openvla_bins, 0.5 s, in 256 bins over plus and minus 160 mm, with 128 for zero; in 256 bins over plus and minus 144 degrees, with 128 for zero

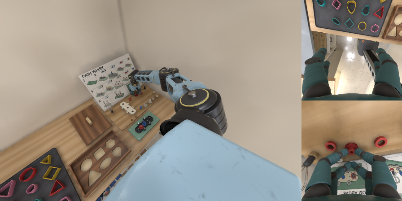R -139 -73 905, -14 42 89, -84 42 -33, 12, tips 18 -15 130, 19 14 131, -19 4 130, -19 -7 130. L -431 429 165, 0 64 77, 56 -64 53, 112, tips 19 66 131, 19 -66 131, -19 -66 131, -19 66 131. Base. Head -56 51. Camera 689, 0 -63 -77

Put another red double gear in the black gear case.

129 114 97 128 121 120 0 128 128 128 128 128 128 128 128 128 128 128 128 128 128 128 128 128 128 255 128 128 128 128 128 128 128 128 128 128 128 128 128 128 128 128 128
